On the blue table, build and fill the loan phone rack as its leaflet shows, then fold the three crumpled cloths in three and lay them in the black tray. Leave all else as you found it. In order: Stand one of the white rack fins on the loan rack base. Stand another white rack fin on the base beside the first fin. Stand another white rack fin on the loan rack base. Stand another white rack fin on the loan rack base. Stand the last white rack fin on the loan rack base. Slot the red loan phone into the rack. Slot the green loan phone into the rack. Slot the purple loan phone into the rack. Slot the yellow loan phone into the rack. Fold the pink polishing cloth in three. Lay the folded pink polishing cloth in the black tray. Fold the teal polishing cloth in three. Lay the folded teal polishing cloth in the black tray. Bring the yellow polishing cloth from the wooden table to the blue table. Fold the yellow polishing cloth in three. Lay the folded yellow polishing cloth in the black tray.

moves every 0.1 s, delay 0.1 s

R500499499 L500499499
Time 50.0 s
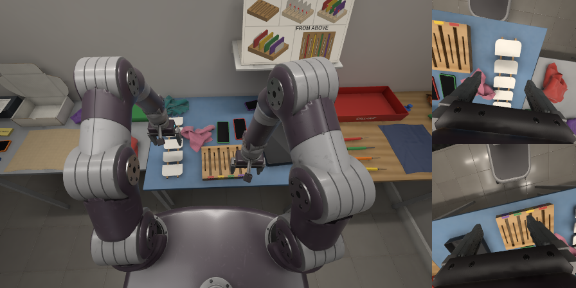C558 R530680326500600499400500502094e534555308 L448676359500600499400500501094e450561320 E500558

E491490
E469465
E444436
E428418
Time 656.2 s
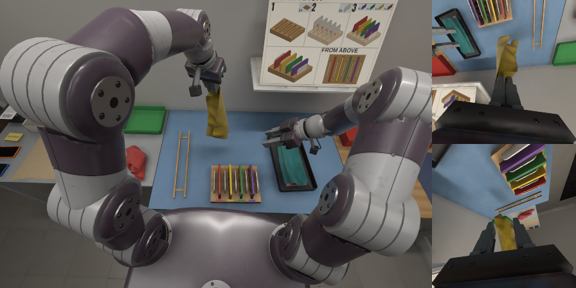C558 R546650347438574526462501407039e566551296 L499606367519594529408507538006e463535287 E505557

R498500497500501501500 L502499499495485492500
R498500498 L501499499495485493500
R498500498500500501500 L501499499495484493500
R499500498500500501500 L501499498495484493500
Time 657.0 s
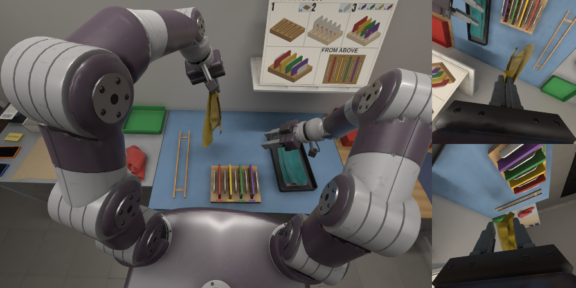C558 R546650347436572527461500408039e567551296 L500606367527593526405530489006e462535288 E505557

L502500499494486493500
L501499498494485493500
L501498498494485493500
L501499498494486493500
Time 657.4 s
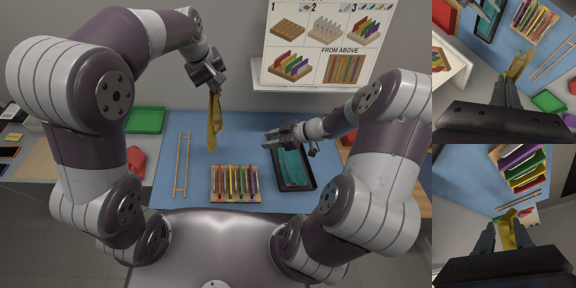C558 R545650347436572527461500408039e567551296 L501606367531592523414537465006e462536289 E505557

L501499499494486494500
L501499499494486494500
L501499499494486493500
L501499498493487493500
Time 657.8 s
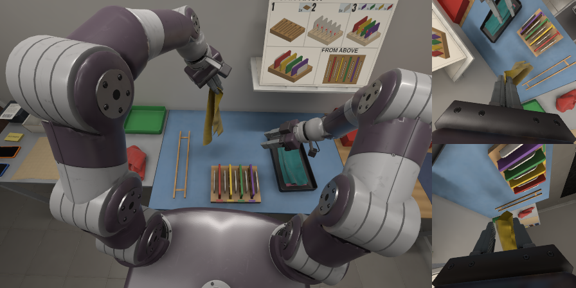C558 R545650347436572527461500408039e567551296 L502606367534591521428540444006e462536290 E505557

L501499498493487494500
L501499499494487494500
L501499499494487494500
L502499499493487494500
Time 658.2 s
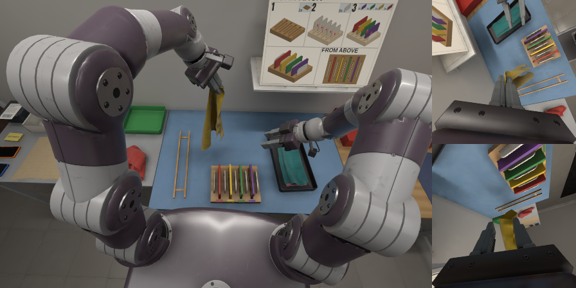C558 R545650347436572527461500408039e567551296 L503606367539590520445540426006e461536290 E505557

L502500499493487494500
L501500499493488494500
L500499498493488495500
L501499498493488495500
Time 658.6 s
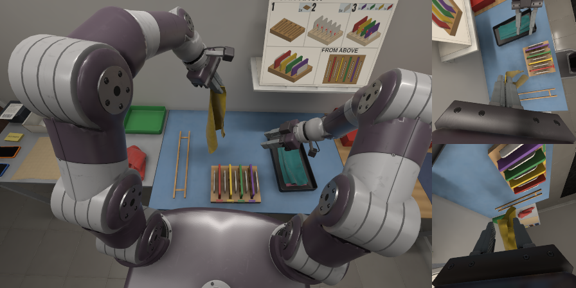C558 R545650347436572527461500408039e567551296 L504606367543588518464535413006e461536291 E505557

L501499498494489495500
L501499499494489495500
L501499499494490495500
L500499499496494497500
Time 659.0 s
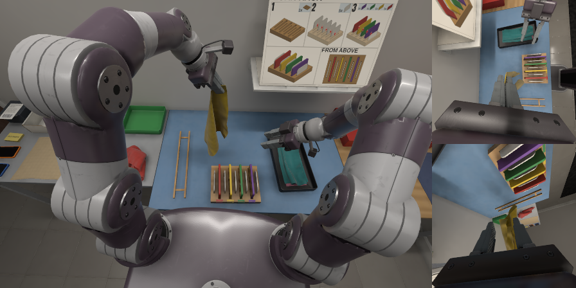C558 R545650347436572527461500408039e567551296 L504606367547587517483527405006e461537292 E505557

hold
hold
hold
hold
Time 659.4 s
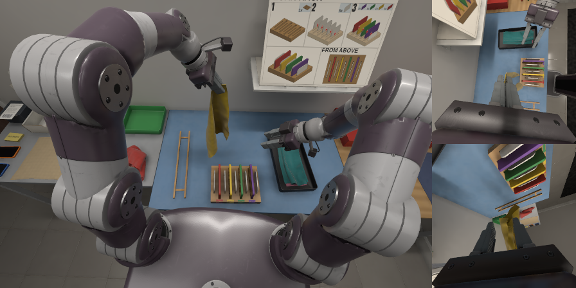C558 R545650347436572527461500408039e567551296 L504606367548586516489524404006e461537292 E505557

hold
hold
hold
hold
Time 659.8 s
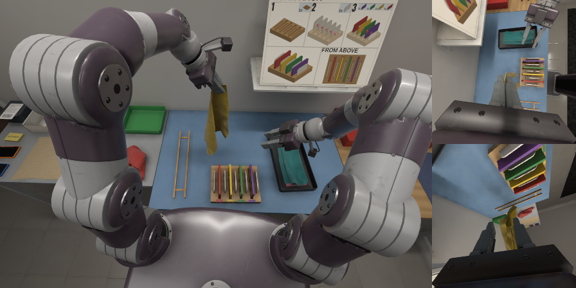C558 R545650347436572527461500408039e567551296 L504606367548586516489524404006e461537292 E505557

hold
hold
hold
hold
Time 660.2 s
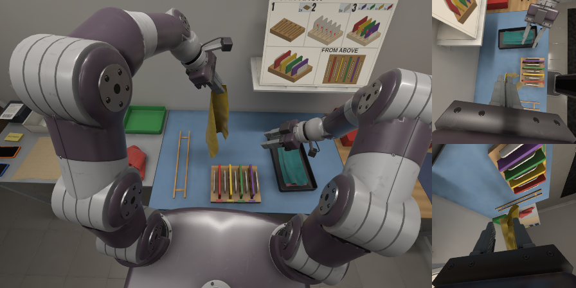C558 R545650347436572527461500408039e567551296 L504606367548586516489524404006e461537292 E505557

hold
hold
hold
hold
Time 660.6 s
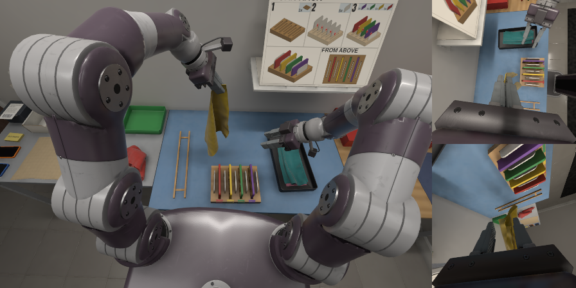C558 R545650347436572527461500408039e567551296 L504606367548586516489524404006e461537292 E505557

hold
hold
hold
hold
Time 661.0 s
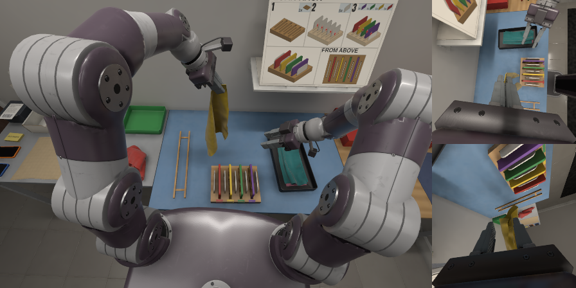C558 R545650347436572527461500408039e567551296 L504606367548586516489524404006e461537292 E505557

hold
hold
hold
hold
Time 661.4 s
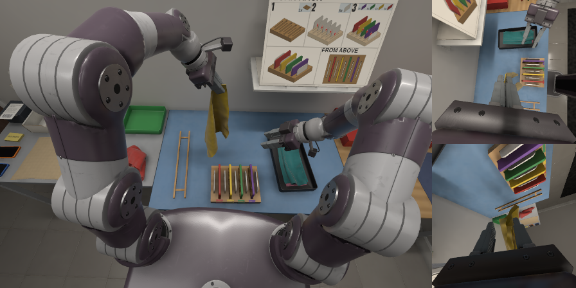C558 R545650347436572527461500408039e567551296 L504606367548586516489524404006e461537292 E505557

hold
hold
hold
hold
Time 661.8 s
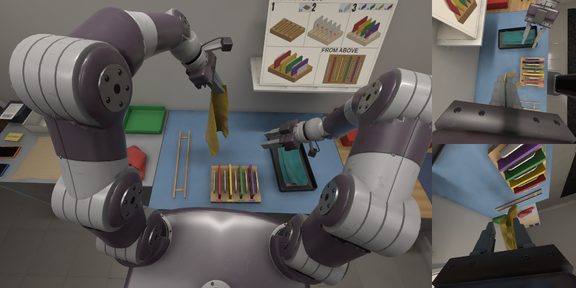C558 R545650347436572527461500408039e567551296 L504606367548586516489524404006e461537292 E505557

hold
hold
hold
hold
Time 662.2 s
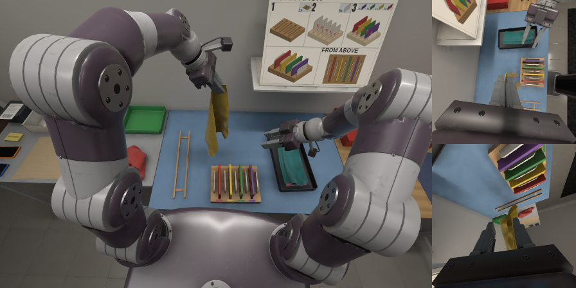C558 R545650347436572527461500408039e567551296 L504606367548586516489524404006e461537292 E505557

hold
hold
hold
hold
R498499499501501501500
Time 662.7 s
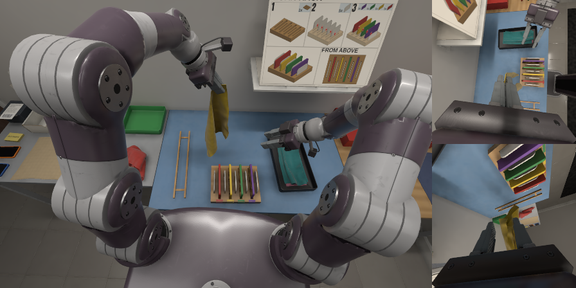C558 R545650347436572527461500408039e567551296 L504606367548586516489524404006e461537292 E505557

R494499500501503501500
R488498500500506500497
R480497501500511500500
R473496502501515501500e482492490 L499499498
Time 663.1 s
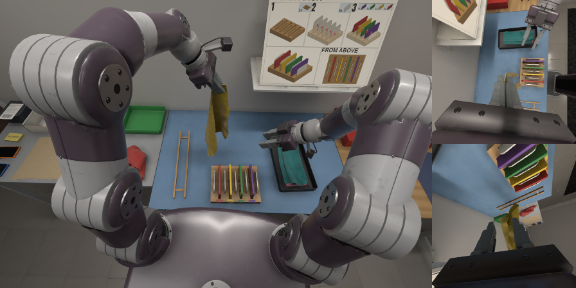C558 R543650347437571531456500410036e565551295 L504606367548586516489524404006e461537292 E505557

R471495502501516501500e479493489
R472495502501516501500e478493487
R472495502500516501500
R472495502500516501496
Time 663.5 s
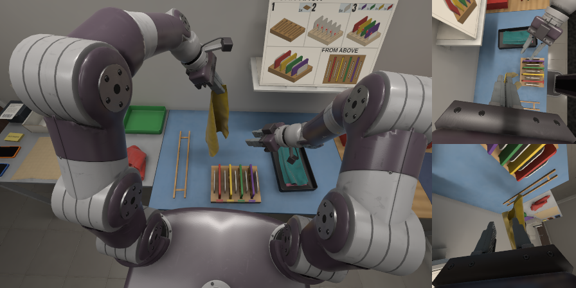C558 R531649349446571545437501423036e556547290 L505606366548586516489524404006e461537292 E505557

R472496501501516501500
R473496501501516501500
R479496500501512501500
R486497500500508501500
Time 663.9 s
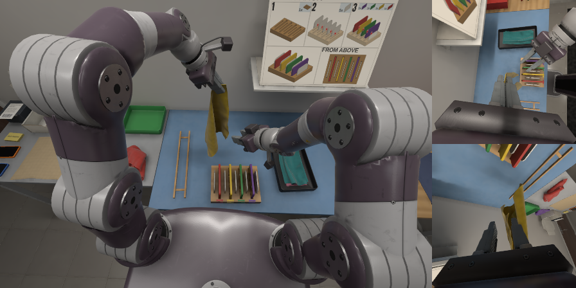C558 R519647350458570558419501441032e546547282 L505606367548586516489524404006e461537292 E505557

R493498500500504501500
hold
hold
hold
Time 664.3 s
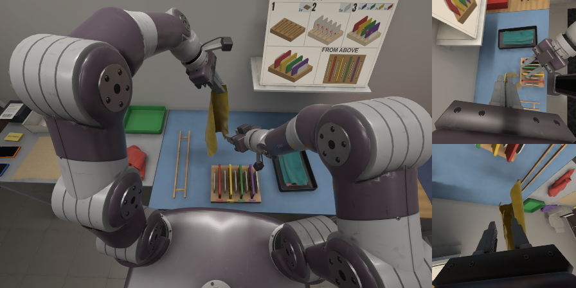C558 R516647351462569561415500447032e544548279 L505606367548586516489524404006e461537292 E505557

hold
hold
hold
hold
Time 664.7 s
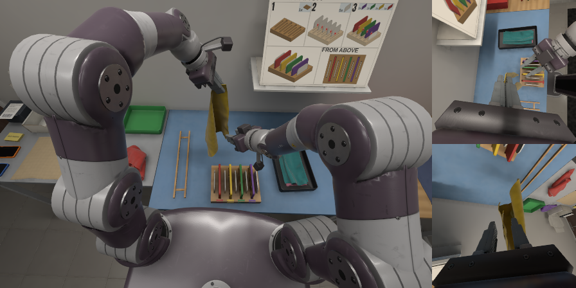C558 R516647351462569561415500447032e544548280 L505606367548586516489524404006e461537292 E505557

hold
R498502501
R497505503
R496507504
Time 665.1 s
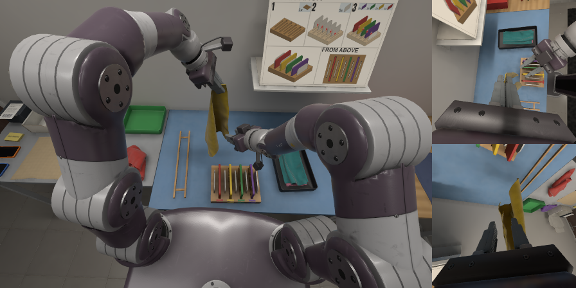C558 R515648352462569561415500447032e544548280 L505606367548586516489524404006e461537292 E505557

R494509506
R494509507
R495510507500500500497
R495509507
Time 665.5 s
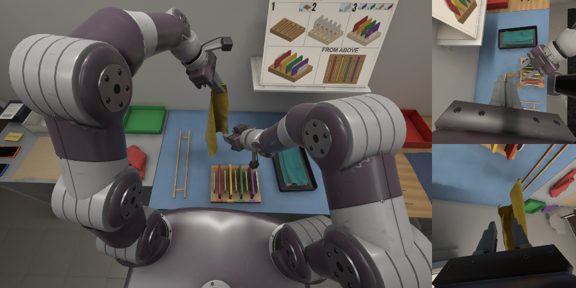C558 R513652355462569561415500447032e542551284 L505606367548586516489524404006e461537292 E505557

R494509506
R495507505
R497505504
R498502501
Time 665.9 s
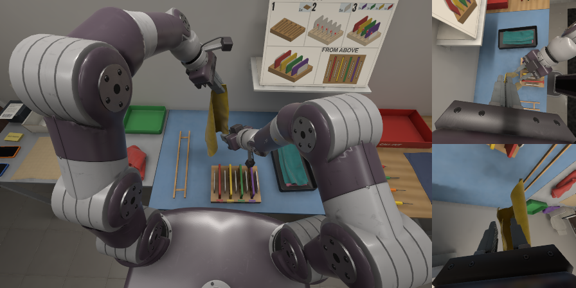C558 R511656358462569561415500447029e541555289 L505606367548586516489524404006e461537292 E505557

hold
R500499499
hold
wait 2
R500499499500500500485
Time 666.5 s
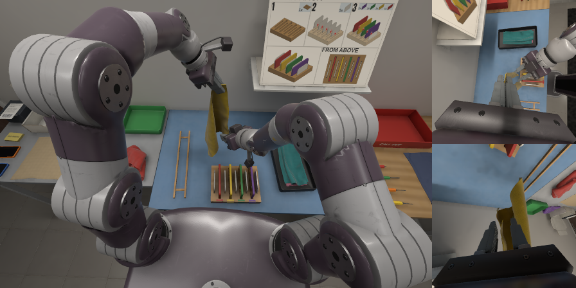C558 R510656358462569561415500447029e540556290 L505606367548586516489524404006e461537292 E505557

hold
hold
hold
R501500499500500500486
hold
